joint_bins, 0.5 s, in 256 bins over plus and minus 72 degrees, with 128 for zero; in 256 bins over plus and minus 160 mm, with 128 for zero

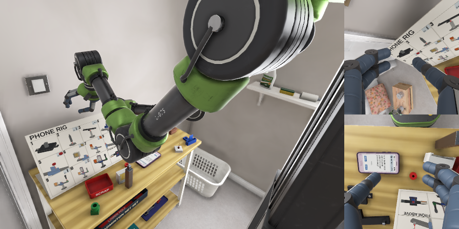R joints -23 32 50 -37 -108 -80, 550 -83 180, -26 -6 -96, -8 100 -5, 66, tips 0 -42 145, 12 41 147, -12 41 147. L joints -11 29 91 9 -109 54, 709 136 396, 62 26 -74, -50 -60 -63, 34, tips 0 26 145, 12 -25 146, -12 -25 146. Torso joints 816. Base. Camera 15 476 776, 47 -75 -47, -80 -58 13

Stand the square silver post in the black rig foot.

107 112 158 120 149 76 134 128 128 128 128 128 128 128 128 128 143 110 158 135 140 107 68 128 128 128 128 128 128 128 128 128 128 128 128 128
